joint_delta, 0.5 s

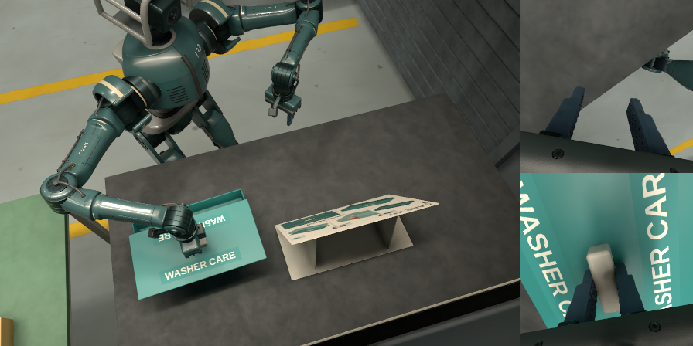R joints 113 66 -115 98 -82 85 -27, 458 -375 150, 1 0 -100, -83 56 -1, 22. L joints 101 40 -92 114 100 -91 -14, 400 132 183, 0 0 -100, -100 -4 0, 50. Torso joints 377. Base. Camera 832 -482 1201, -31 35 -88, 78 62 -3

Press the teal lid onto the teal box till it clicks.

R529554466674475486614478 L501500501500501499500500 T499 B500500500
